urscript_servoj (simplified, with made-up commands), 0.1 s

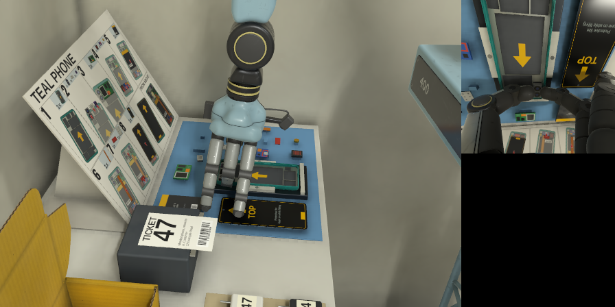R joints 39 46 8 135 -28 -5 -89, 457 -199 25, 13 8 -99, 11 99 10, 8, tips 0 -18 158, 30 110 169, 0 13 160, -30 100 174. Torso joints 584. Camera 475 609 618, -2 -83 -55, -100 1 2
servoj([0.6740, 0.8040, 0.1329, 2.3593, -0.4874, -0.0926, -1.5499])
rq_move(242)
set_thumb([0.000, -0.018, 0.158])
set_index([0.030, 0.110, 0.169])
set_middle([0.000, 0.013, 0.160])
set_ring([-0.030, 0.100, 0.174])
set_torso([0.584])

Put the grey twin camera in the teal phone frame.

servoj([0.6723, 0.8036, 0.1320, 2.3598, -0.4870, -0.0932, -1.5497])
rq_move(255)
set_thumb([0.000, -0.016, 0.157])
set_index([0.030, 0.111, 0.169])
set_middle([0.000, 0.011, 0.159])
